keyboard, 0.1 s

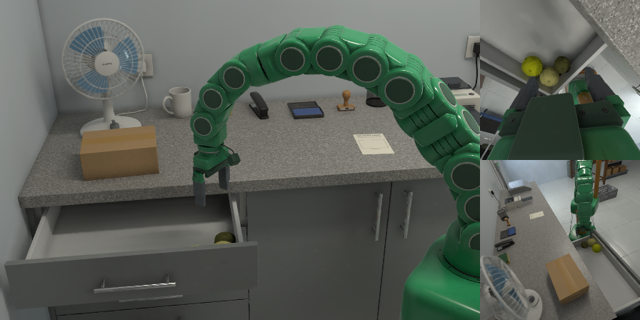R -95 779 1344, -1 100 0, 58 1 82, 94. Camera 1716, -1 45 89, 100 3 0

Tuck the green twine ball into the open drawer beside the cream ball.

> r4 w1
